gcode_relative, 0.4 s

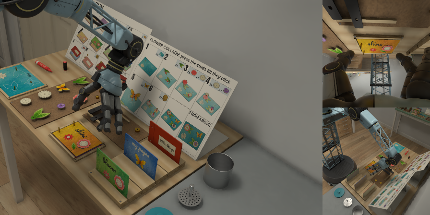R 775 -20 900, -58 7 -81, -15 -99 3, 120, tips 0 -75 177, 30 125 157, 0 69 178, -30 125 157. Base. Camera 110 -757 1666, 67 45 -59, 61 -79 10

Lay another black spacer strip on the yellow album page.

G91 G1 X41.6 Y24.6 Z-3.2 A-2.1 B-9.8 C1.0 S93.4
M100 (thumb) 0.0 9.4 0.1
M100 (middle) 0.0 -13.6 -0.1
